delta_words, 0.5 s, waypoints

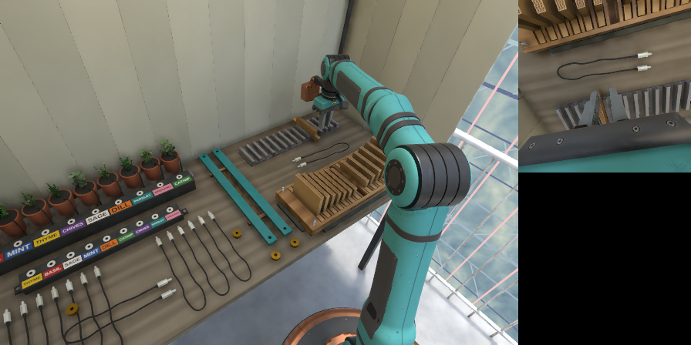R 264 671 943, 0 100 -1, -83 0 -56, 19. Base. Camera 805, 2 70 71, 100 -3 0

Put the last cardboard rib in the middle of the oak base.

R left 25 down 45 away 100 tipaway 0 B500500500
